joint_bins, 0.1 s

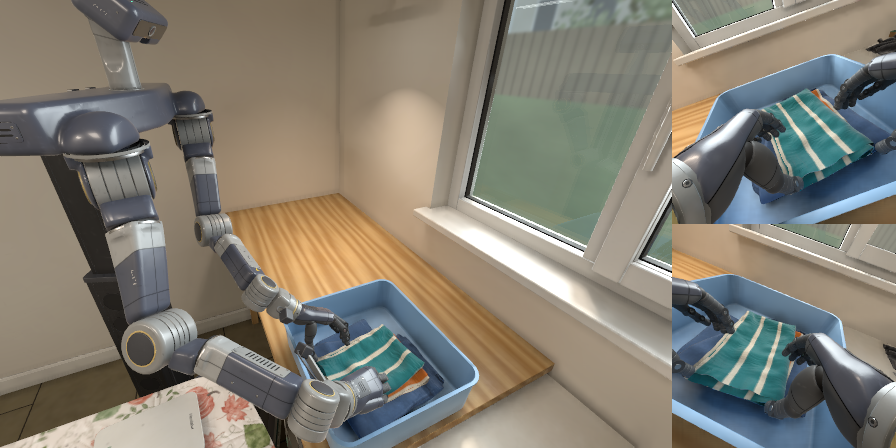R joints 60 37 -46 49 77 -69 -59, 519 -350 888, -3 40 -92, 91 39 14, 76, tips 15 1 124, 21 92 125, 4 93 125, -13 92 121, -28 94 107. L joints -69 38 18 41 -60 -57 106, 468 -229 887, 27 -30 -92, -91 -39 -14, 76, tips 15 -1 124, 20 -92 125, 4 -92 126, -13 -93 122, -27 -90 109. Torso joints 728. Base. Camera 439 -789 1542, 7 88 -46, 100 -8 0

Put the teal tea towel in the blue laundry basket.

129 128 128 130 127 127 130 202 128 128 128 128 128 128 128 128 128 128 128 128 128 128 128 128 128 128 131 129 127 126 201 128 128 128 128 128 128 128 128 128 128 128 128 128 128 128 128 128 128 128
